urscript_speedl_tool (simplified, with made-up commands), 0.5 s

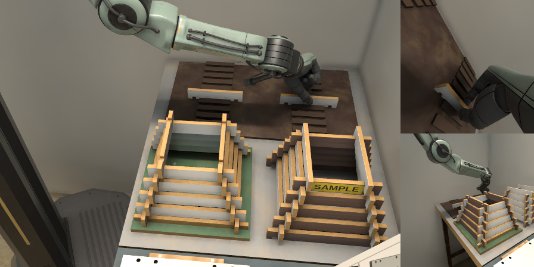R 279 775 868, 49 87 -12, 23 0 97, 0, tips 19 43 148, 21 70 150, 8 52 90, -13 49 80. Base. Camera 818, -2 73 69, 100 2 0

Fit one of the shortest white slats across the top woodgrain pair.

speedl(in_tool([-0.043, -0.002, -0.079, -0.01, 0.00, -0.02]), a=5)
rq_move(255)
set_thumb([0.004, 0.012, -0.005])
set_index([0.004, -0.015, -0.005])
set_middle([-0.001, 0.000, -0.007])
set_ring([0.000, 0.001, -0.007])
set_base([0.000, 0.000, 0.000])
